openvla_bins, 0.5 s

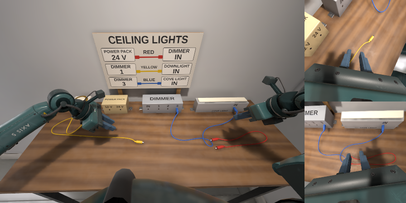R 346 57 471, -15 32 93, 95 -20 22, 26. L -174 100 518, 50 50 71, 35 63 -69, 26. Base. Head -12 42. Camera 512, 0 -74 -67

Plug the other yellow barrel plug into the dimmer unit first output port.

128 128 128 128 128 128 59 177 151 125 127 178 173 60 128 128 128 128 128
